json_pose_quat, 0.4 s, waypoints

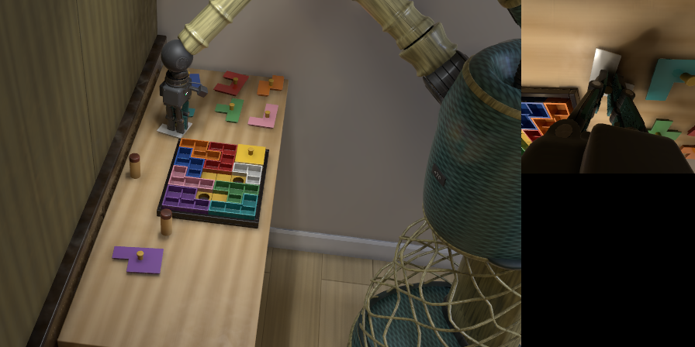R 745 -517 28, 0 0 -100, -62 -78 0, 11. Camera 1086 1117 1291, -27 -71 -65, -95 29 7
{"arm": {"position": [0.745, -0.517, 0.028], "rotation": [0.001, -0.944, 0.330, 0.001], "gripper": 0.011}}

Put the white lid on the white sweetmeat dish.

{"arm": {"position": [0.744, -0.516, 0.036], "rotation": [0.001, -0.945, 0.326, 0.002], "gripper": 0.000}}
